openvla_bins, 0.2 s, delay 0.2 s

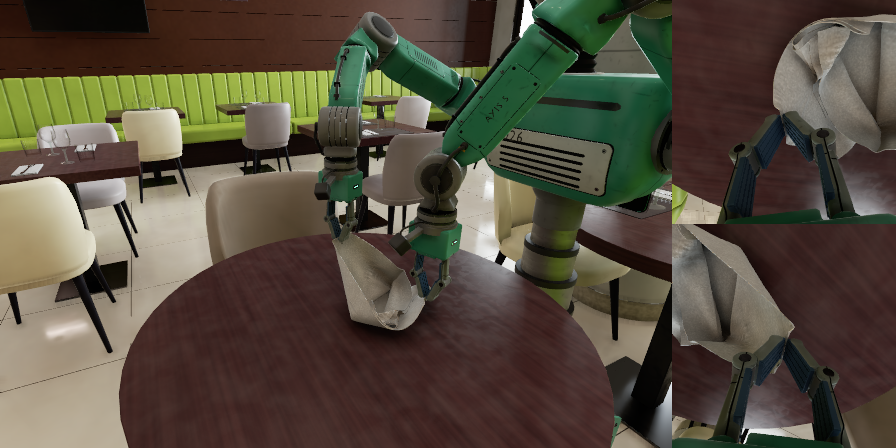R 9 22 806, 0 92 38, -80 -22 55, 3. L 164 121 697, 0 92 38, -74 -26 62, 3. Base. Camera 1219, -1 -92 -38

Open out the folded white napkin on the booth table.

144 96 131 126 111 122 0 141 97 115 129 167 145 0 128 128 128
